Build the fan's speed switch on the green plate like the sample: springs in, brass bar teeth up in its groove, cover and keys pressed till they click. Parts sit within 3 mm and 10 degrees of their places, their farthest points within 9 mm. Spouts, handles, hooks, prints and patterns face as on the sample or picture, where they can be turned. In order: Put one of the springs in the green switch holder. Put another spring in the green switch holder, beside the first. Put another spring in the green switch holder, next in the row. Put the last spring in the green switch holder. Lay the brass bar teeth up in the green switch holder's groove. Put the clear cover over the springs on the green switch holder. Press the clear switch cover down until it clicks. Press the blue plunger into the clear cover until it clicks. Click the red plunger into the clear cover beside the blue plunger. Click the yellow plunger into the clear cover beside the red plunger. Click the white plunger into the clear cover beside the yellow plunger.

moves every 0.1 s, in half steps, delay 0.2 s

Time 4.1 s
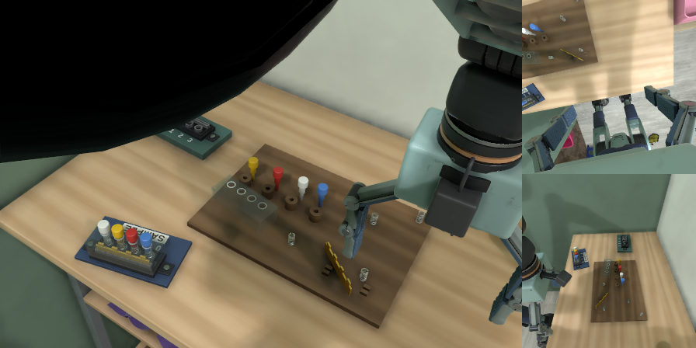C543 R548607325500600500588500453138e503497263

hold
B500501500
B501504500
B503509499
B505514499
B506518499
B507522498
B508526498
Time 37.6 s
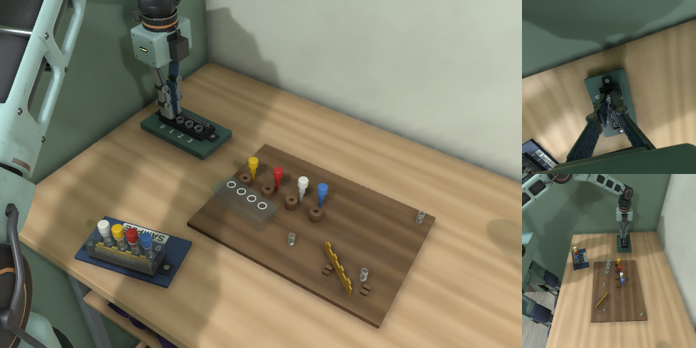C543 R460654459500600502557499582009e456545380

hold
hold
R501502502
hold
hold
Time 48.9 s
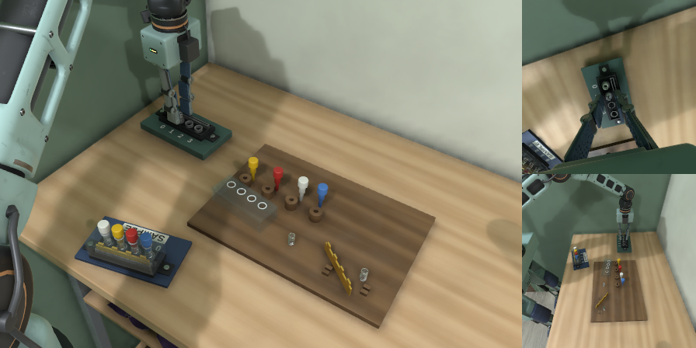C543 R466653456501600500556500583026e459543379

R503468497
R526462478
R554468453
R573480437
R575490432499500503500
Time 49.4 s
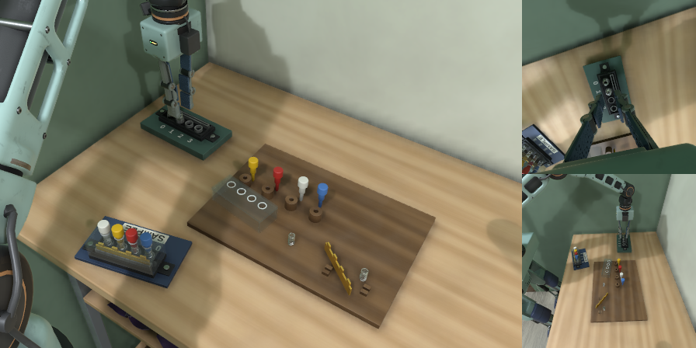C543 R468648454501600500556499583026e460539376

R576498427
R577500424
R572498424
R569498421
R565500416
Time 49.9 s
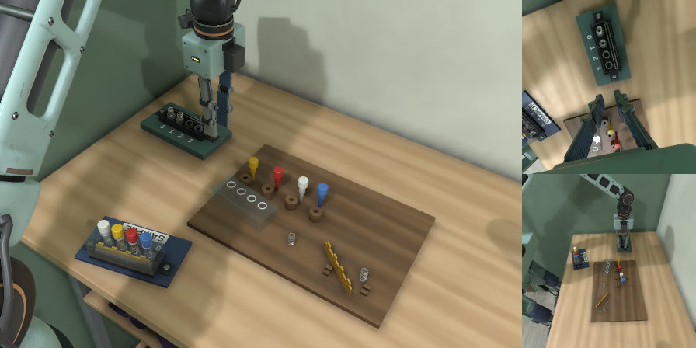C543 R486645437500600500555500583026e471527364

R561500414
R559500412
R554500412
R551500409
R548500408
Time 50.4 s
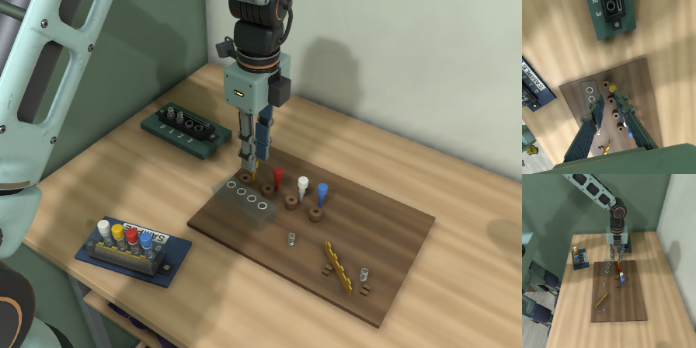C543 R505645415500600500555500583026e479519352

R546504407
R542510413e512486467
R530520437
R515530470
R504524490
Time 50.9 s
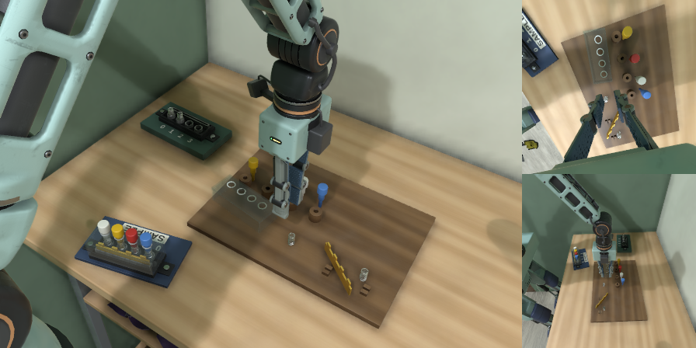C543 R519646388500600500555500583026e484513339

hold
hold
hold
R501516502
R498530501
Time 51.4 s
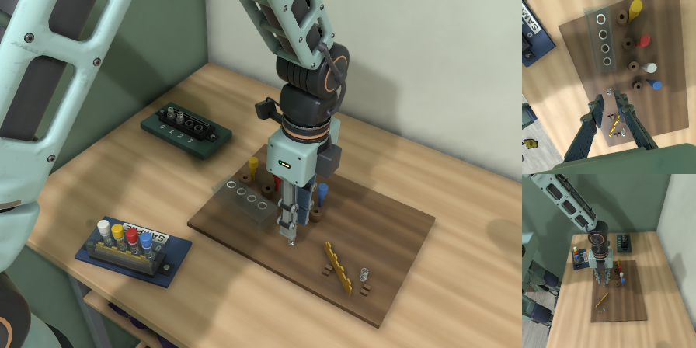C543 R521651383500600500555500583026e486514339

R497532499
R500526500
R500516500
hold
hold
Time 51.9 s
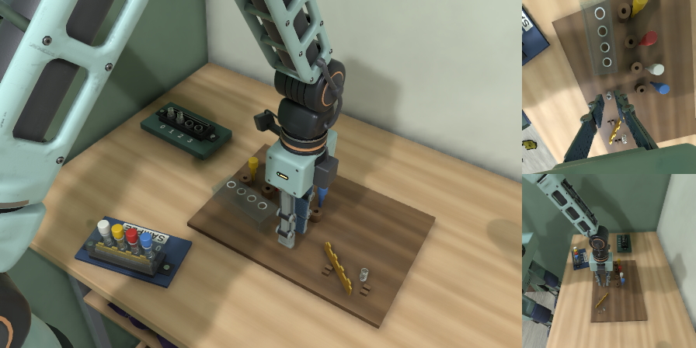C543 R521656384500600500555500583026e489517342

hold
R502500499500500500474
hold
hold
hold
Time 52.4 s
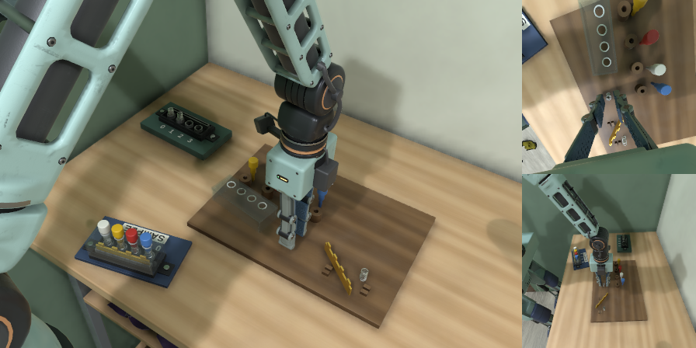C543 R521658384500600500555500583018e489518343

hold
hold
R498496501
R496478502
R494458507
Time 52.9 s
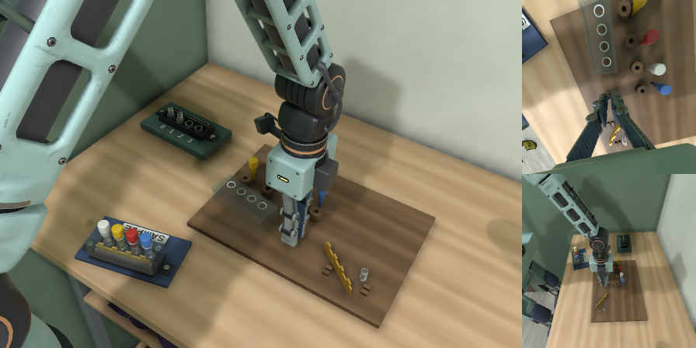C543 R521658384500600500555500583010e489518343

R480444530501500502500
R462440555503500503500
R448456574502500506500
R440476584503500507500
R438494589505500507500
